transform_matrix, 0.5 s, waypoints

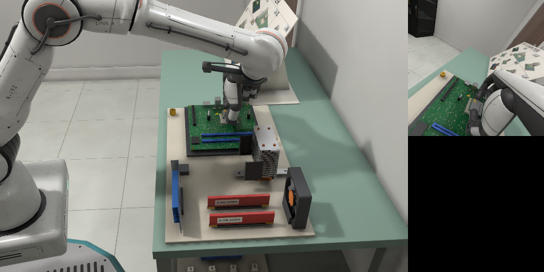R 638 106 44, -11 8 -99, 20 98 5, 17, tips 25 39 154, 25 91 156, 9 64 89, -14 61 80, -31 59 73. Base. Camera 346 -788 644, 20 79 -58, 97 -24 0
matrix: -0.974 0.200 -0.111 0.638 0.192 0.978 0.075 0.106 0.123 0.052 -0.991 0.044; gripper: 0.017; thumb: 0.025 0.039 0.154; index: 0.025 0.091 0.156; middle: 0.009 0.064 0.089; ring: -0.014 0.061 0.080; little: -0.031 0.059 0.073
base: 0.000 0.000 0.000

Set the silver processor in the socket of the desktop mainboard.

matrix: -0.975 0.192 -0.113 0.638 0.184 0.980 0.076 0.106 0.125 0.053 -0.991 0.041; gripper: 0.002; thumb: 0.025 0.045 0.152; index: 0.025 0.086 0.154; ring: -0.015 0.061 0.080; little: -0.030 0.059 0.073
